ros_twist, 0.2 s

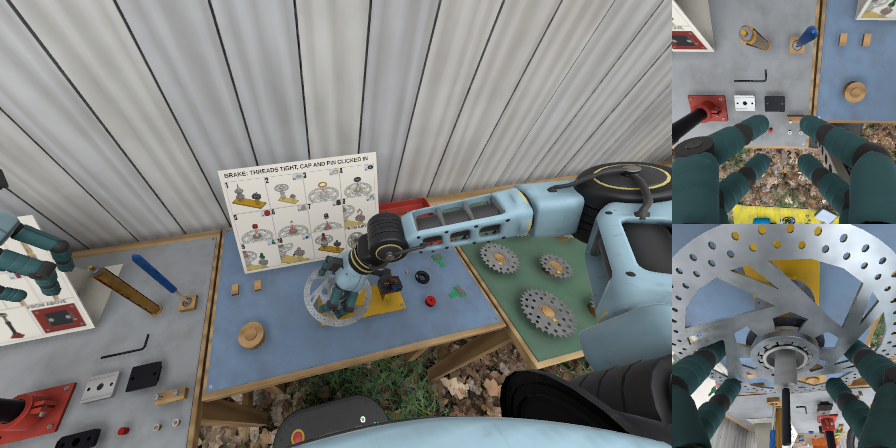R 374 -54 872, 7 46 -89, -99 15 0, 89, tips 19 -52 131, 19 53 131, -19 44 131, -19 -46 131. L 369 352 1098, 0 0 -100, 0 -100 0, 24, tips 19 20 131, 19 -20 131, -19 -20 131, -19 20 131. Base. Camera 129 -15 1395, 64 -14 -76, -21 -98 0

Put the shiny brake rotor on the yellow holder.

right_twist: {linear: {x: -0.001, y: -0.009, z: 0.008}, angular: {x: -0.01, y: 0.00, z: 0.09}}
right_gripper: {position: 0.104}
right_thumb: {thumb_x: -0.005, thumb_y: -0.011, thumb_z: 0.001}
right_index: {index_x: 0.000, index_y: -0.010, index_z: 0.001}
right_middle: {middle_x: 0.000, middle_y: 0.000, middle_z: 0.000}
right_ring: {ring_x: 0.000, ring_y: 0.000, ring_z: 0.000}
left_twist: {linear: {x: 0.000, y: 0.000, z: 0.000}, angular: {x: 0.00, y: 0.00, z: 0.00}}
left_gripper: {position: 0.024}
left_thumb: {thumb_x: 0.000, thumb_y: 0.000, thumb_z: 0.000}
left_index: {index_x: 0.000, index_y: 0.000, index_z: 0.000}
left_middle: {middle_x: 0.000, middle_y: 0.000, middle_z: 0.000}
left_ring: {ring_x: 0.000, ring_y: 0.000, ring_z: 0.000}
cmd_vel: {linear: {x: 0.000, y: 0.000}, angular: {z: 0.00}}
